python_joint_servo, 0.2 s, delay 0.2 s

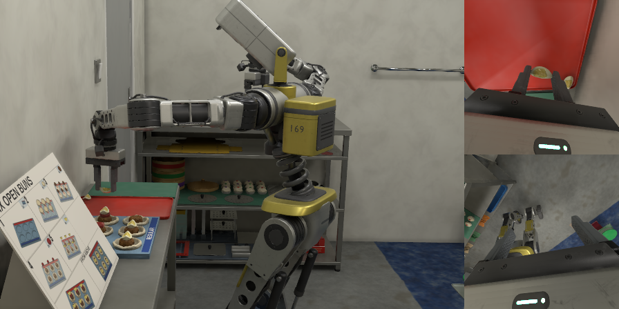R joints 117 75 -80 130 -60 112 -118, 276 -279 1135, 0 0 -100, -1 -100 0, 110. L joints 97 66 -108 97 91 -78 138, 445 360 924, 1 0 -100, 95 30 1, 40. Torso joints 426. Camera -813 1714 1429, 50 -84 -21, -86 -52 3
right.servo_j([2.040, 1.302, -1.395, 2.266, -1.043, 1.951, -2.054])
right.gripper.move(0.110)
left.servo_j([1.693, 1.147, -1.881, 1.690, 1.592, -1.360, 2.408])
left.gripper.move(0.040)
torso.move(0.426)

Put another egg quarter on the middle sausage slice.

left.servo_j([1.731, 1.432, -1.847, 1.791, 1.565, -1.449, 1.796])
left.gripper.move(0.036)
